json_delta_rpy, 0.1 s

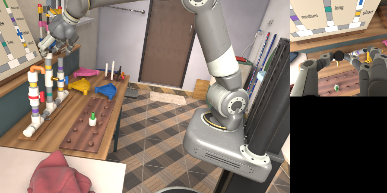R 786 144 296, 57 3 -82, 10 -99 4, 25, tips 0 -25 175, 30 94 176, 0 24 177, -30 95 176. Base. Camera 122 792 544, 29 -86 -42, -91 -38 15

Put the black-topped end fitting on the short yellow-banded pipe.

{"arm": {"position": {"x": -0.1, "y": -0.2, "z": -1.5}, "grip": 0.07}}
